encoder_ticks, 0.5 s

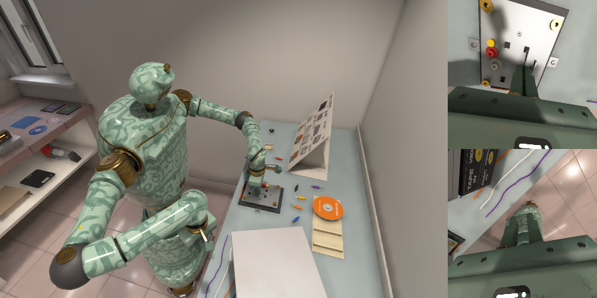R joints 110 73 -98 129 -121 108 51, 389 -310 134, 0 1 -100, -50 -86 0, 18. L joints 81 15 -78 90 109 -118 -69, 505 33 50, 4 0 -100, 0 -100 0, 3. Torso joints 270. Base. Camera 617 -654 857, -27 73 -63, 95 31 -5
3304,2879,929,3514,669,3278,2631,18,2973,2223,1163,3073,3286,706,1262,3,270,0,0,2048

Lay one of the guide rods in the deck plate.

3304,2879,929,3514,669,3278,2631,18,2961,2223,1163,3071,3269,715,1253,0,270,0,0,2048
